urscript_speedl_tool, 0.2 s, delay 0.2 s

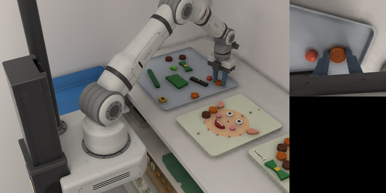R 303 949 1428, 0 100 0, 72 0 -69, 33. Base. Camera 1808, -2 58 81, 100 3 0

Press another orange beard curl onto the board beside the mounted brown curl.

speedl(in_tool([0.001, 0.000, -0.060, 0.00, 0.00, 0.00]), a=5)
rq_move(255)
set_base([0.000, 0.000, 0.00])
